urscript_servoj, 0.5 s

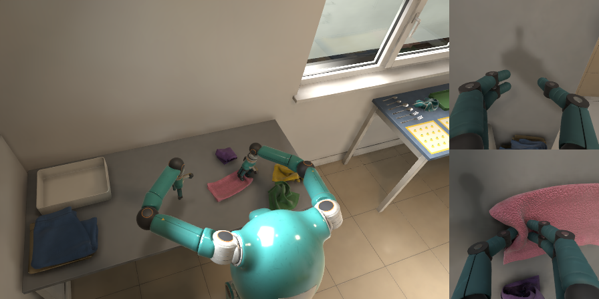R joints 73 33 -65 62 86 -77 -66, 544 -100 21, -6 21 -97, -26 94 22, 14, tips 0 -19 145, 12 13 147, -12 13 147. L joints 73 71 -63 97 -90 88 -138, 471 316 148, 0 2 -100, -100 0 0, 44, tips 0 31 146, 12 -30 146, -12 -30 147. Torso joints 486. Base. Camera -431 475 1567, 60 -26 -76, -33 -94 7
servoj([1.2709, 0.5815, -1.1381, 1.0823, 1.5043, -1.3448, -1.1507]) # right
rq_move(226) # right
set_thumb([0.000, -0.019, 0.145]) # right
set_index([0.012, 0.013, 0.147]) # right
set_middle([-0.012, 0.013, 0.147]) # right
servoj([1.2764, 1.2466, -1.0990, 1.6988, -1.5783, 1.5423, -2.4106]) # left
rq_move(166) # left
set_thumb([0.000, 0.031, 0.146]) # left
set_index([0.012, -0.030, 0.146]) # left
set_middle([-0.012, -0.030, 0.147]) # left
set_torso([0.486])
set_base([0.000, 0.000, 0.0000])

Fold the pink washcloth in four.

servoj([1.2529, 0.5843, -1.1196, 1.0794, 1.5259, -1.3300, -1.1731]) # right
rq_move(255) # right
set_thumb([0.000, -0.015, 0.146]) # right
set_index([0.012, 0.002, 0.147]) # right
set_middle([-0.012, 0.002, 0.147]) # right
servoj([1.2783, 1.2470, -1.0981, 1.6980, -1.5780, 1.5432, -2.4113]) # left
set_thumb([0.000, 0.031, 0.145]) # left
